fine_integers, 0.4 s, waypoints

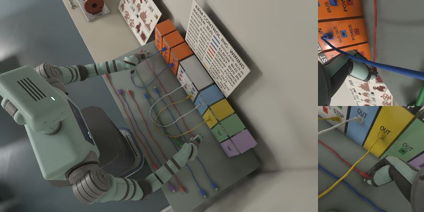R 536 -245 834, 0 26 -97, 100 1 0, 1, tips 13 30 104, 14 50 105, 6 37 53. L 539 398 851, 18 74 -65, -97 24 0, 2, tips 13 -28 104, 14 -49 105, 6 -38 53. Base. Camera 247 -331 2058, 16 28 -95, 87 -49 1
53574,-24502,83403,-20692,-20987,-2758,139,1305,2953,10417,1415,4966,10485,567,3738,5341,53874,39816,85054,-14610,18659,6764,239,1289,-2848,10406,1369,-4913,10531,580,-3780,5322,0,0,0

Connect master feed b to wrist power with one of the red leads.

52964,-24619,83287,-20665,-20972,-2741,303,1307,2849,10418,1421,5071,10488,567,3742,5428,52951,39703,85204,-14629,18642,6800,0,1386,-3348,10205,1395,-4409,10339,580,-3801,5286,-4,-26,0
